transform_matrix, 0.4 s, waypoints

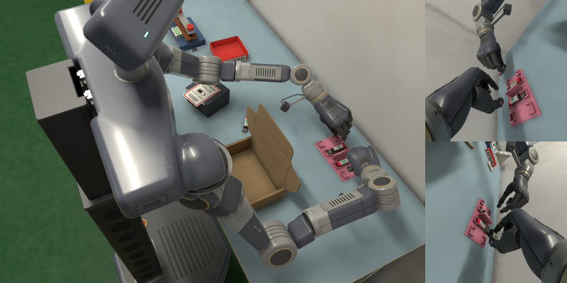R 612 -206 67, 51 17 -85, 5 97 23, 4, tips 15 32 124, 16 58 125, 7 44 68, -10 41 60, -21 40 55. L 619 -94 80, 38 -34 -86, -2 93 -38, 11, tips 15 -29 124, 15 -65 125, 6 -44 74, -10 -40 66, -22 -39 60. Base. Camera -37 -545 1032, 23 52 -82, 91 -42 -1
right matrix: -0.861 0.049 0.506 0.612 0.156 0.973 0.172 -0.206 -0.484 0.227 -0.845 0.067; gripper: 0.004; thumb: 0.015 0.032 0.124; index: 0.016 0.058 0.125; middle: 0.007 0.044 0.068; ring: -0.010 0.041 0.060; little: -0.021 0.040 0.055
left matrix: -0.924 -0.023 0.381 0.619 -0.162 0.927 -0.339 -0.094 -0.345 -0.375 -0.860 0.080; gripper: 0.011; thumb: 0.015 -0.029 0.124; index: 0.015 -0.065 0.125; middle: 0.006 -0.044 0.074; ring: -0.010 -0.040 0.066; little: -0.022 -0.039 0.060
base: 0.000 0.000 0.000

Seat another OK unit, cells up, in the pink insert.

right matrix: -0.863 0.034 0.505 0.620 0.150 0.970 0.193 -0.199 -0.483 0.242 -0.842 0.038; gripper: 0.000; thumb: 0.016 0.037 0.123; index: 0.017 0.053 0.124; middle: 0.007 0.044 0.067; ring: -0.010 0.041 0.059
left matrix: -0.924 -0.022 0.381 0.618 -0.162 0.927 -0.339 -0.094 -0.345 -0.375 -0.860 0.080; index: 0.016 -0.064 0.125; little: -0.021 -0.039 0.060
